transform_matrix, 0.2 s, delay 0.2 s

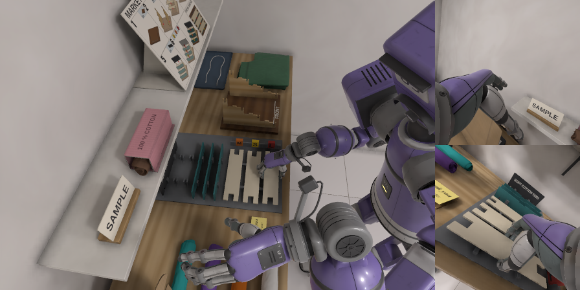R 313 -225 35, 2 0 -100, 98 -22 2, 53, tips 15 13 125, 24 81 125, 6 81 125, -10 40 62. L 551 206 518, 70 -46 -55, -68 -66 -31, 96, tips 15 12 123, 21 -106 124, 4 -106 125, -13 -107 122. Base. Camera 525 405 1026, -1 -63 -77, -100 7 -5
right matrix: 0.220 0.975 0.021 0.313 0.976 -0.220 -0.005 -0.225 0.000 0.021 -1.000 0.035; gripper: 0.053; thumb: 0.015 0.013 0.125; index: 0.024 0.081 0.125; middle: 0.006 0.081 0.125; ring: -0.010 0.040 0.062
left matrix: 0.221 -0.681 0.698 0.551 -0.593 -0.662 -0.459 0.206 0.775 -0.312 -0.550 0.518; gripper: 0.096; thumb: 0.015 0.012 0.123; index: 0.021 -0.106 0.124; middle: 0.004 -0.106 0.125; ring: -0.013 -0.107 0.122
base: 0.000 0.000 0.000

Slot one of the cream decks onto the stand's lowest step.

right matrix: 0.229 0.973 0.017 0.342 0.973 -0.228 -0.013 -0.280 -0.009 0.019 -1.000 0.085; gripper: 0.038; thumb: 0.016 0.031 0.122; index: 0.023 0.073 0.125; middle: 0.006 0.070 0.124; ring: -0.010 0.041 0.058
